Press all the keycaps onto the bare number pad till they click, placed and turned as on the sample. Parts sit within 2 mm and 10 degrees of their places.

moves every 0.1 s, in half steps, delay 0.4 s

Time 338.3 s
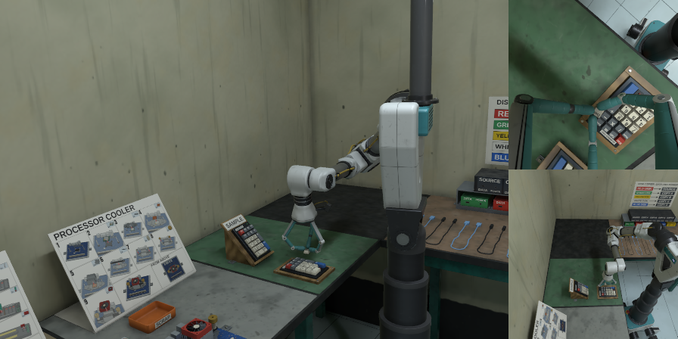C514 R539671627507599515455516412010t500495667i513506668m487506668e598601681

R523512448500514500500
R517520462500510500500
R511518479
hold
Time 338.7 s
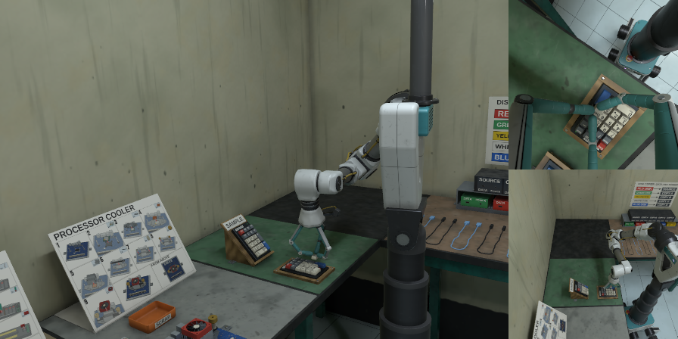C514 R544671617509599515447517417010t500495667i513506668m487506668e595605677

hold
hold
hold
hold
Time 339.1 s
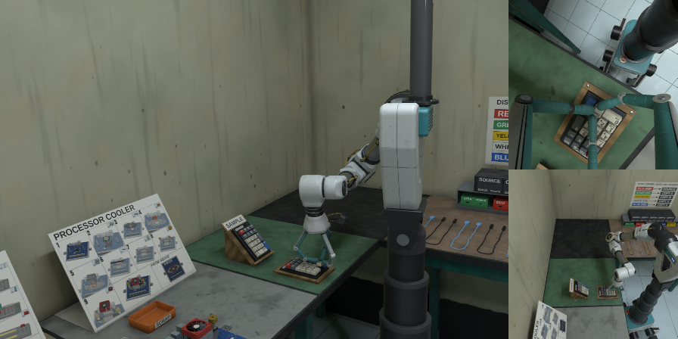C514 R546674611510599514442517420010t500495667i513506668m487506668e592608675

hold
R500500500
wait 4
R500502497500498500500
R500504497500496500500
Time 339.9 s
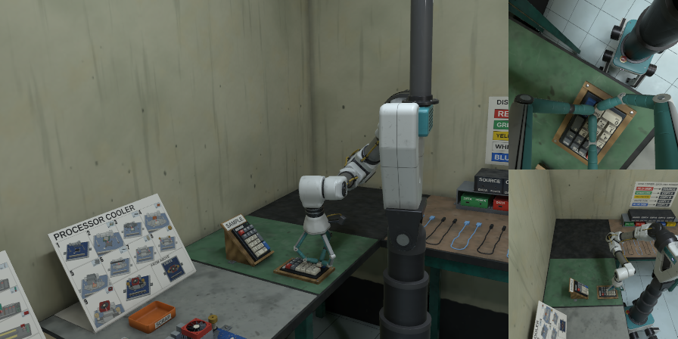C514 R546675612510599514443517420010t500495667i513506668m487506668e593608674

R500506497
R502506496
R502508496
R500506497
R500504497
hold
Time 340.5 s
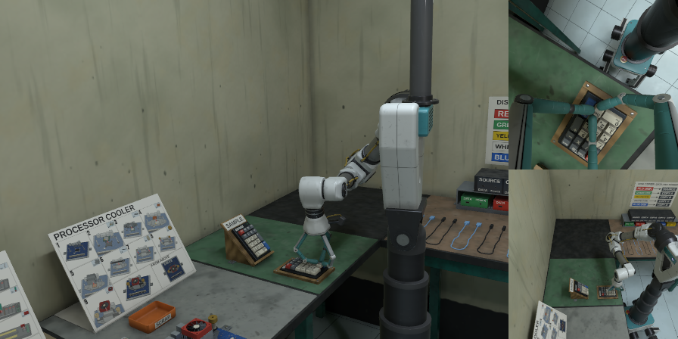C514 R546676612510599514444517419010t500495667i513506668m487506668e593608674

hold
hold
Rt500499500i501500500m501500500
Rt500494501i503501501m499502500
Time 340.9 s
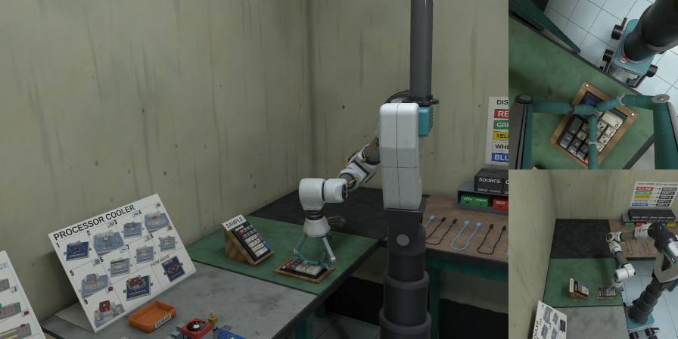C514 R546677611510599514444517419007t500495667i510506667m489506667e593608674

Rt500489501i505503501m496503501
Rt500488501i505503501m496504501
Rt500493500
Rm497502500
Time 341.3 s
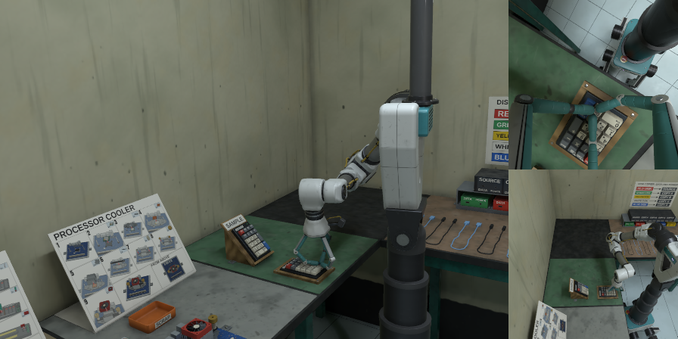C514 R546677611510599514444517419006t500495667i510506666m489505667e593608674

hold
hold
R501496499m499501501
R501494499
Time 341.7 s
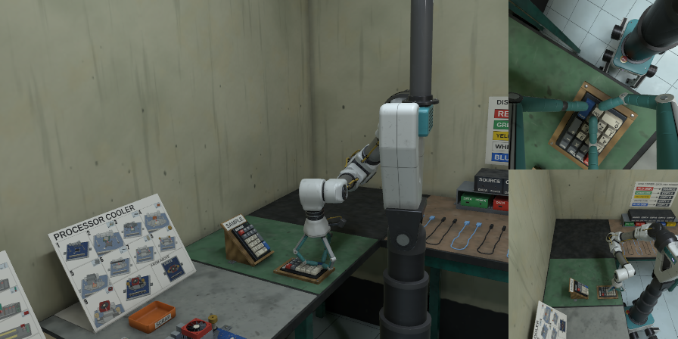C514 R546677611510599514444517419021t500483668i515509667m486508667e593608674

R500492497491500505500
R497494494477500516500m501499500
R497494494472500520500
hold
hold
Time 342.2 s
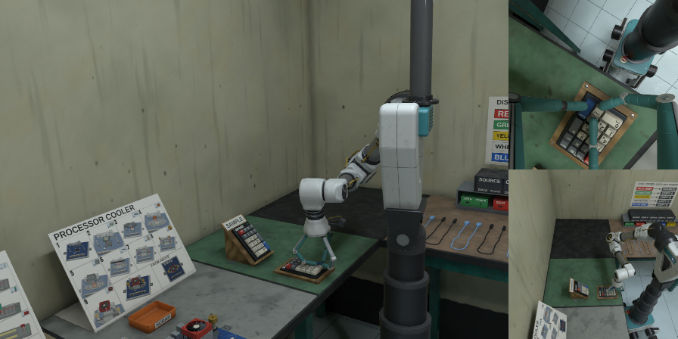C514 R546677611509599514444517419024t500482668i515509667m484510668e593608674

hold
R500498497499500501500
hold
hold
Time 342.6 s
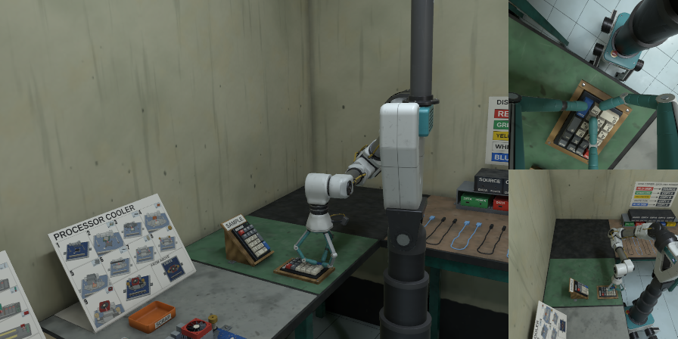C514 R545676610500600501443501418023t500482668i515509667m484509668e602604679

hold
R499500493t500505500i496498500m505497500
R496500490
Rt500505500i496498500
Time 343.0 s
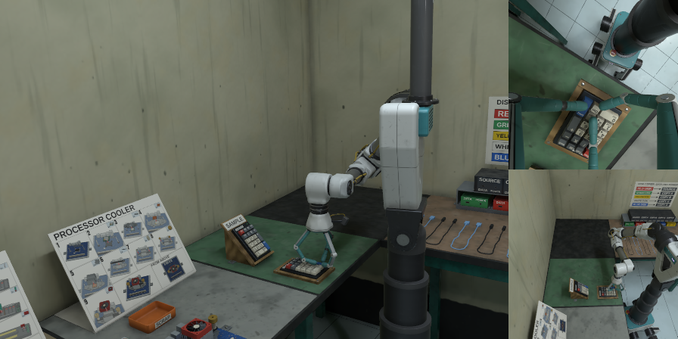C514 R545676610500600500443500418023t500482668i515509667m484509668e603604680

Rt500505500i496497500m505497500
R500500497t500505500i496497500m505497500
R500502497t500505500i496498500
R500506497t500505500i496498500m505497500
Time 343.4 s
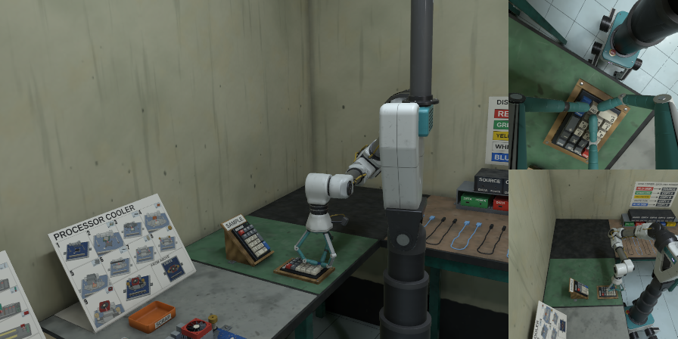C514 R545676609500600500443500418014t500487668i512507667m489506668e603604679

R500510497t500505500i496498500m504498500
R503512497i496498500
R503516497t500501499i499499499m502499498
R503516497t500503498i496497497m505497497
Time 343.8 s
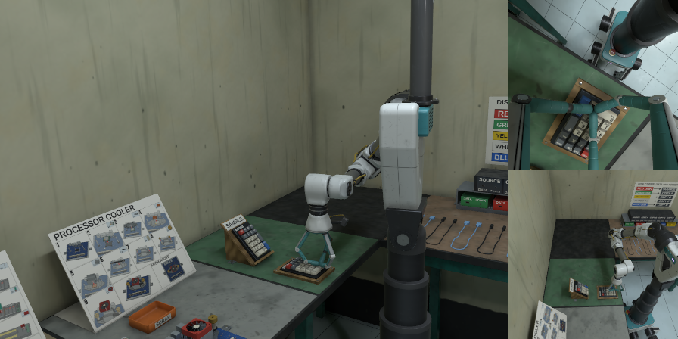C514 R544677609500600500443500418002t500493668i508504667m494503668e602605679

Rt500505497i493496495m508495495
R503506497t500506498i492495496m509494496
R503500497
R503492497m509495496
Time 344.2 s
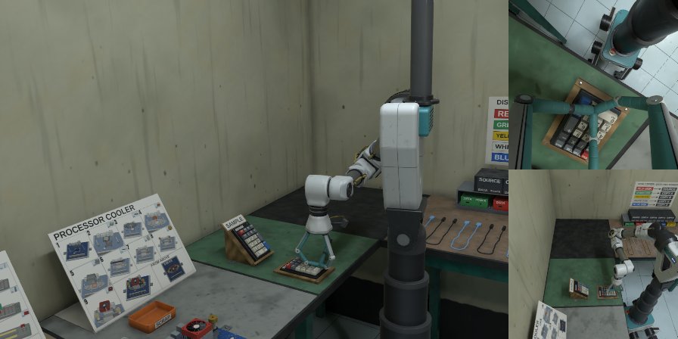C514 R544678609499600500443499418000t500495666i506504667m495503667e603605679

R503488497
R502488496
Rt500506497
R500496497
hold
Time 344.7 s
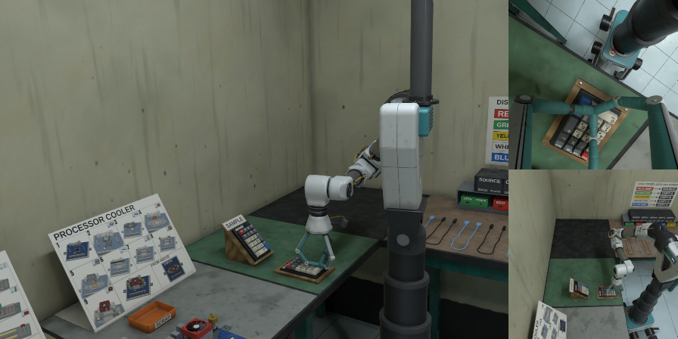C514 R544678609500600500443500418000t500496666i505503667m496503667e603605679

hold
R492478500t500503497i495497496m505496496
R477458502t500492500i505503499m495503499
R449440509t500481501i516509501m483509500
R423434514i520512501m480512501
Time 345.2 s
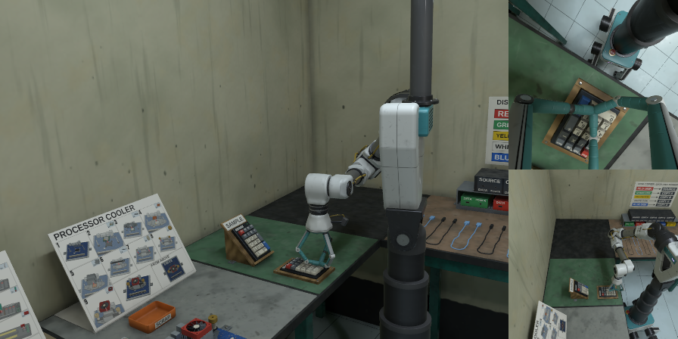C514 R544676609500600500443500418000t500496667i505503667m496503667e602605679

R405432518t500483501m484509501
R400432519i507504500
R407436518t500495500
R420444514
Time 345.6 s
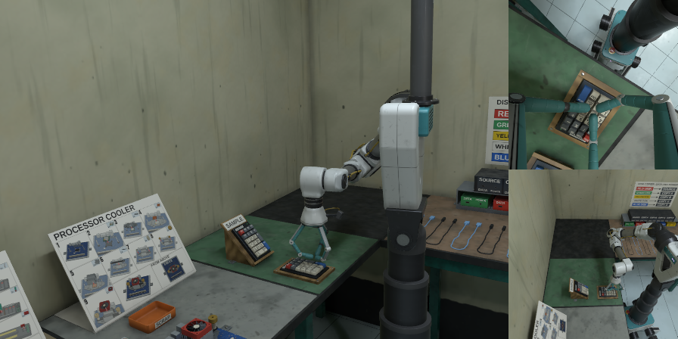C514 R539669610499600500443500418021t500482667i515508667m486508667e599603679

R439456511
R454468507
R474480505
hold
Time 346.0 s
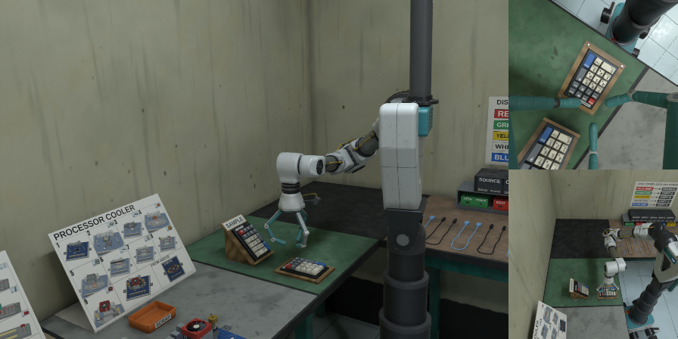C514 R522658614500600500443500418046t500471668i525515667m475515667e586599679

R497496497
hold
hold
hold
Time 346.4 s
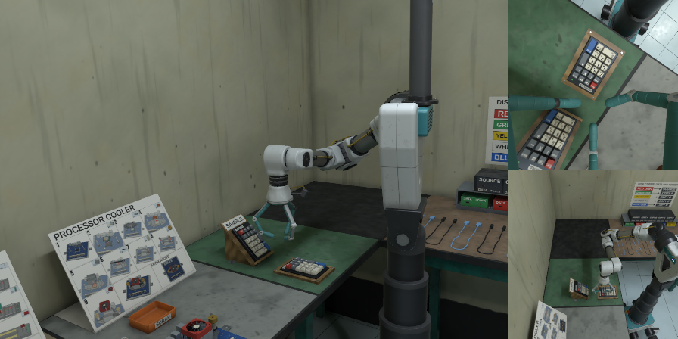C514 R514653616500600500443500418046t500471668i525515667m475515667e579596678

hold
hold
hold
hold
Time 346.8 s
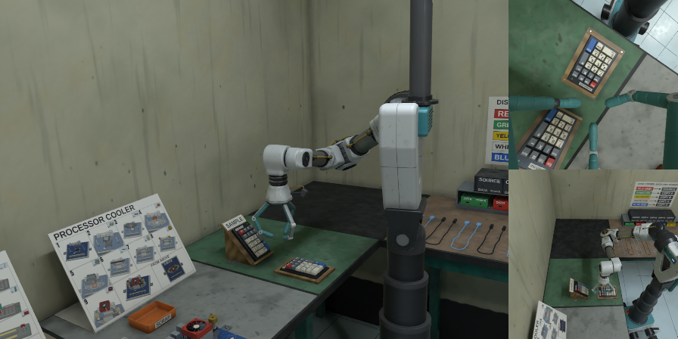C514 R514653615500600500443500418046t500471668i525515667m475515667e579596678

hold
hold
hold
hold
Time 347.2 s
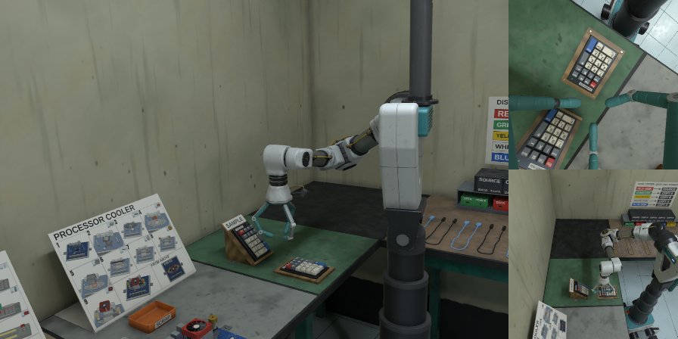C514 R514653615500600500443500418046t500471668i525515667m475515667e579596678

done
